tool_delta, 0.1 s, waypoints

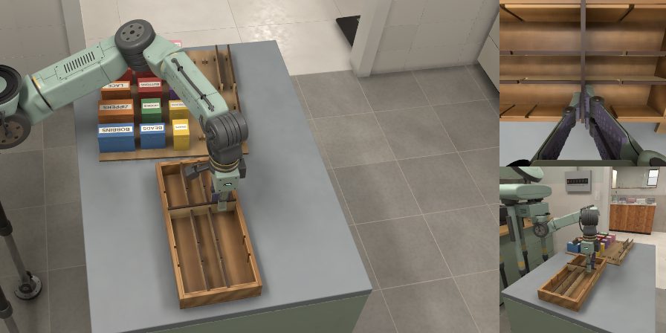R 31 1201 898, 0 100 0, -23 0 97, 4. Base. Camera 2136, 6 76 64, 100 -8 0

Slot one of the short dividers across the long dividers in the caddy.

R500500506500500501496 B500500500
